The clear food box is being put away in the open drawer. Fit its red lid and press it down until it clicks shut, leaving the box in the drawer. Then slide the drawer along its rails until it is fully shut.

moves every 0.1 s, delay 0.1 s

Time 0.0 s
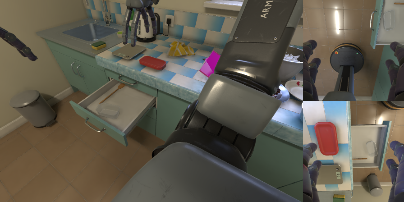C545 R489556413499600500446500416151t522413676i522587676m478587676r478413676e562492335 L396546327500600500554500584151t522588676i522412676m478412676r478588676e407500223

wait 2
R502500501
R506500503
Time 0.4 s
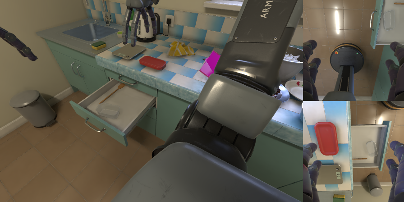C545 R489556413499600500446500416151t522413676i522587676m478587676r478413676e562492335 L396546327500600500554500584151t522588676i522412676m478412676r478588676e407500223

R510500505500501501500e508506501
R513500507501502501500e511509502
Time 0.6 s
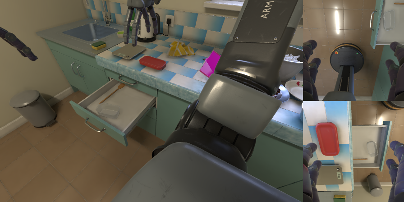C545 R491556414499600500446499416151t522413676i522587676m478587676r478413676e562492335 L396546328500600500554500584151t522588676i522412676m478412676r478588676e407500224

R516500508501502501500e513510503
R519501509501502501500e514511503
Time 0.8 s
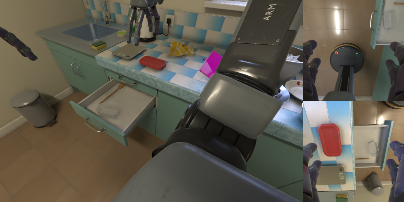C545 R495556416498600501444499417151t522413676i522587676m478587676r478413676e566496336 L396546328500600500554500584151t522588676i522412676m478412676r478588676e407500224

R522503511501502501500e515514504
R523505512500502501500e516517505
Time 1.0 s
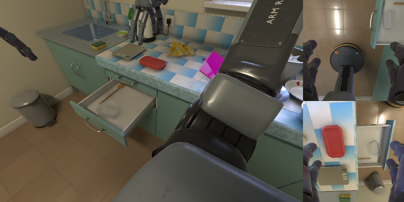C545 R498557418497600501443499418151t522413676i522587676m478587676r478413676e568497336 L396546328500600500554500584151t522588676i522412676m478412676r478588676e407500224

R524507513500502501500e516518505
R525509513500503501500e517521505
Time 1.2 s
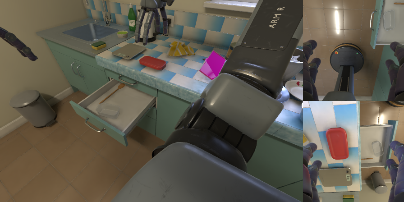C545 R503558421496600501442499419151t522413676i522587676m478587676r478413676e572501337 L396546328500600500554500584151t522588676i522412676m478412676r478588676e407500224

R525511513500503501500e516524507
R524514513500502501500e515525507
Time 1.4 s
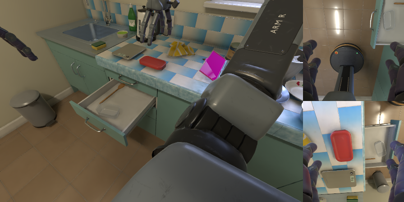C545 R510561425494600502440498420151t522413676i522587676m478587676r478413676e577508339 L396546328500600500554500584151t522588676i522412676m478412676r478588676e407500224

R522516513499502501500e513526508
R519519512e511528509
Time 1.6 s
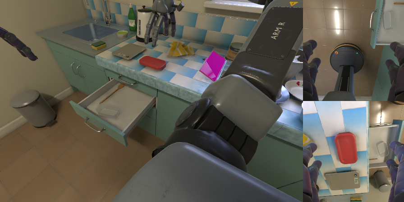C545 R514564427493600501439497421151t522413676i522587676m478587676r478413676e579511340 L396546328500600500554500584151t522588676i522412676m478412676r478588676e407500224

R516521512499501500500e508529510
R512521512e506530511
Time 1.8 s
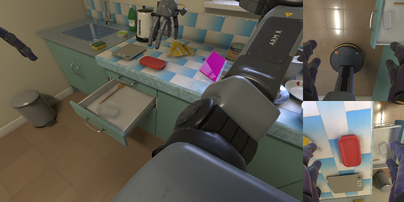C545 R518568430493600501438496421151t522413676i522587676m478587676r478413676e582518342 L396546328500600500554500584151t522588676i522412676m478412676r478588676e407500223

R508522511499501500500e503530512
R504522510499500500500e500529512
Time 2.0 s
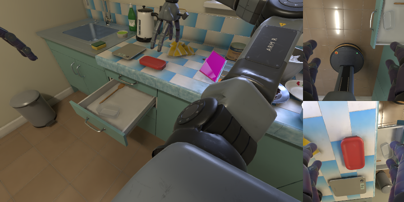C545 R521574433492600500438495422151t522413676i522587676m478587676r478413676e583528346 L396546328500600500554500584151t522588676i522412676m478412676r478588676e407500223

R500522510499499499500e497527512
R497520510e494527514
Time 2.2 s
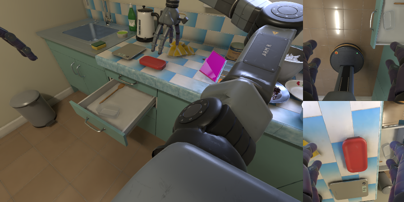C545 R521578434492600499438494422151t522413676i522587676m478587676r478413676e583531347 L396546328500600500554500584151t522588676i522412676m478412676r478588676e407500223

R493519508499499498500e492527513
R490517508500498498500e490523512
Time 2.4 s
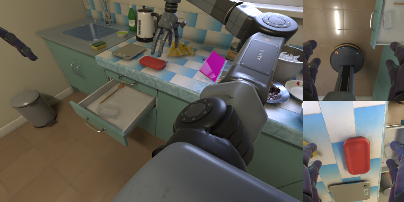C545 R520582437493600498438494421151t522413676i522587676m478587676r478413676e582537350 L396546328500600500554500584151t522588676i522412676m478412676r478588676e407500223

R488515508500498498500e488520512
R486512507500498498500e487519512
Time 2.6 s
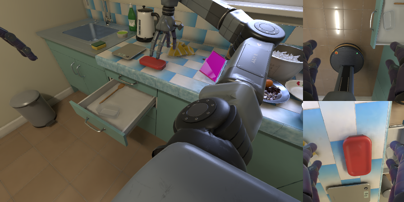C545 R518586438494600498440495420151t522413676i522587676m478587676r478413676e580542353 L396546327500600500554500584151t522588676i522412676m478412676r478588676e407499223

R484509506500498498500e485514511
R484507505501498498500e486511511 L500500499
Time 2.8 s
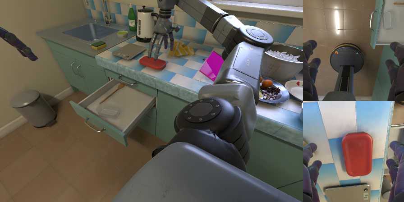C545 R513589440495600497441495419151t522413676i522587676m478587676r478413676e575548357 L396546328500600500554500584151t522588676i522412676m478412676r478588676e407500223

R485506505501498498500e487512509
R485502504501498499500
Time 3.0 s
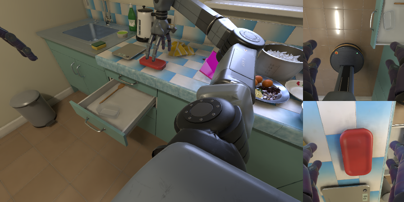C545 R511590441497600498442496419151t522413676i522587676m478587676r478413676e574549358 L396546327500600500554500584151t522588676i522412676m478412676r478588676e407500223

R486502503501498498500
R488501503
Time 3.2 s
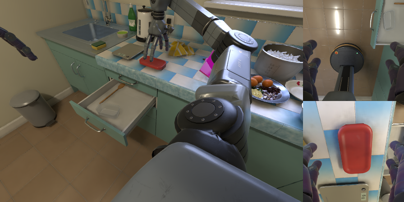C545 R508590442498600498443497418151t522413676i522587676m478587676r478413676e570551360 L396546327500600500554500584151t522588676i522412676m478412676r478588676e407499223

R489500502501499499500
R492499502501499499500
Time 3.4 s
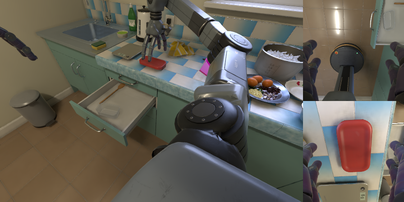C545 R505591443499600499444498417151t522413676i522587676m478587676r478413676e568553361 L396546327500600500554500584151t522588676i522412676m478412676r478588676e407499223

R494499501501499499500
R496500501
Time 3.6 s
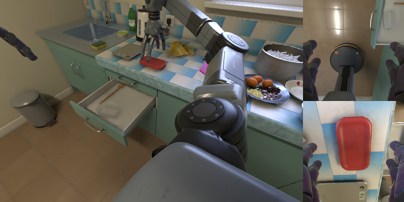C545 R504591443500600499445499417151t522413676i522587676m478587676r478413676e566553362 L396546327500600500554500584151t522588676i522412676m478412676r478588676e407499223

hold
hold
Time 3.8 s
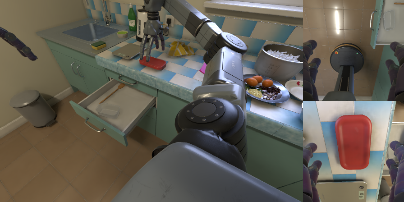C545 R503591444500600499445500416151t522413676i522587676m478587676r478413676e565554363 L396546327500600500554500584151t522588676i522412676m478412676r478588676e407499223

hold
R500499499
R500503499t500507500i500494500m500494500r500506500
R499514499501499500500t500512500i500488500m500488500r500512500
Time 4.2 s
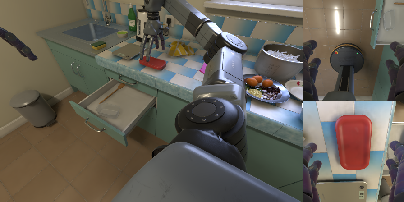C545 R503591444500600500445500416151t522413676i522587676m478587676r478413676e565554363 L396546327500600500554500584151t522588676i522412676m478412676r478588676e407500223

R499523499t500511500i500489500m500489500r500511500
R499528499t500508500i500489500m500489500r500511500
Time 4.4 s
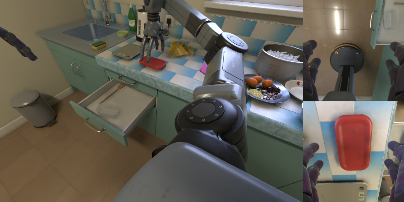C545 R503593444500600500445500416141t522420676i522580676m478580676r478420676e566554362 L396546327500600500554500584151t522588676i522412676m478412676r478588676e407500223

R500526500t500505500i500489500m500489500r500511500
R500520500t500505500i500491500m500491500r500509500
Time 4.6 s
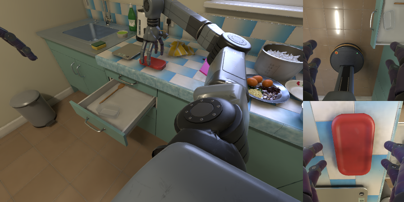C545 R502600443500600500446500416128t522426676i522574676m478574676r478426676e568553362 L396546327500600500554500584151t522588676i522412676m478412676r478588676e407500223

R500512499t500506500i500496500m500496500r500504500
R500505499t500501500i500499500m500499500r500501500
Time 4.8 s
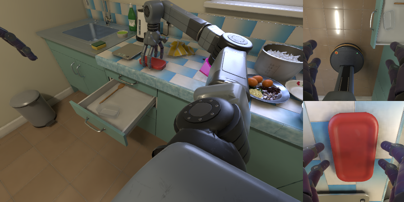C545 R502604443500600500446500416118t522429676i522567676m478567676r478433676e568553361 L396546327500600500554500584151t522588676i522412676m478412676r478588676e407500223

Rt500506501i500484500m500484500r500516500
Rt500502500i500499500m500499500r500501500
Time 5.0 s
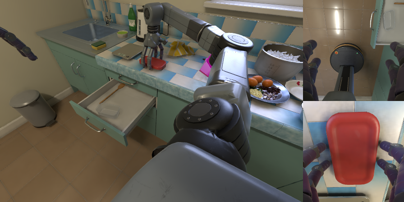C545 R502606443500600500446500416114t522432676i522566676m478566676r478434676e569553361 L396546327500600500554500584151t522588676i522412676m478412676r478588676e407500223

Rt500509499i500496499m500496499r500504499
Rt500510499i500496499m500501499r500499499
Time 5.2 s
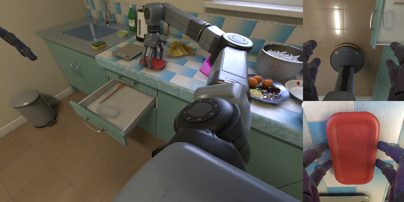C545 R502606443500600500446500416103t522435677i522558677m478558677r478442677e569553361 L396546327500600500554500584151t522588676i522412676m478412676r478588676e407500223

Rt500510500i500496500m500501500r500499500
Rt500507500i500495500m500502500r500498500
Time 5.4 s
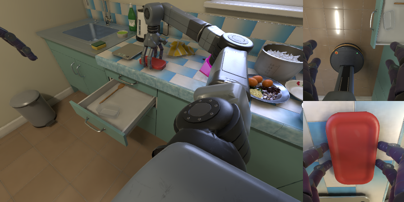C545 R502606443500600500446500416098t522441676i522558676m478559676r478441676e569553361 L396546327500600500554500584151t522588676i522412676m478412676r478588676e407500223

Ri500485500m500485500r500515500
Rt500516499i500467496m500467497r500533497
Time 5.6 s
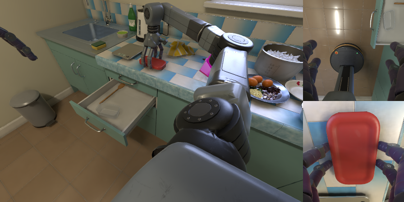C545 R502606443500600500446500416095t522444676i522558676m478560676r478440676e569553361 L396546327500600500554500584151t522588676i522412676m478412676r478588676e407500223

Rt500528496i500453490m500454491r500545491
Rt500529496m500458492
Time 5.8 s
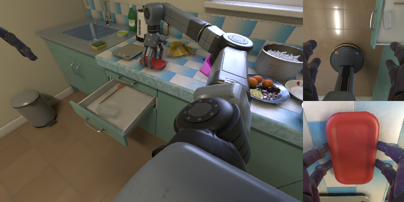C545 R502606443500600500446500416092t522443676i522555676m478555676r478444676e569553361 L396546327500600500554500584151t522588676i522412676m478412676r478588676e407500223

Ri500457491
Rt500527496i500458491m500461492r500543492
Rt500526497i500460492m500462493r500541493
hold
Rt500525497i500461493m500464494r500539493
R499497500i500462493r500539494
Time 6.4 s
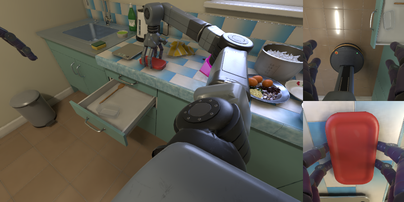C545 R502606443500600500446500416091t522444676i522554676m478554676r478444676e569553361 L396546327500600500554500584151t522588676i522412676m478412676r478588676e407500223

R498490499t500524497
R495482497m500465494r500538494
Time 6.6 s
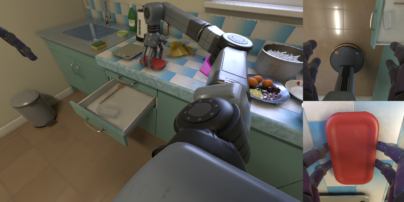C545 R502605443500600500446500416091t522444676i522554676m478554676r478444676e569553361 L396546327500600500554500584151t522588676i522412676m478412676r478588676e407500223

R490474494
R483471490
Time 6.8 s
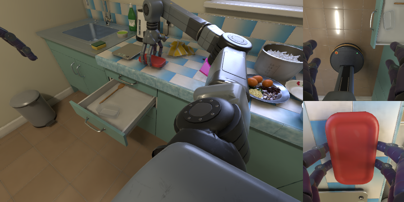C545 R501600443500600500446500416091t522444676i522554676m478554676r478444676e568553361 L396546327500600500554500584151t522588676i522412676m478412676r478588676e407499223

R473476485500499499500
R464483480500498499500
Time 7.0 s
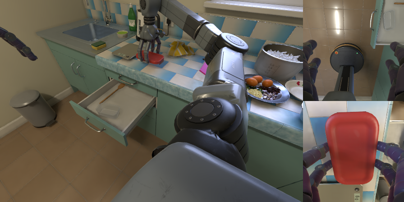C545 R496594440500600501446500416091t522444676i522554676m478554676r478444676e566554362 L396546327500600500554500584151t522588676i522412676m478412676r478588676e407499223

R458492476499497499500
R455498475499496499500
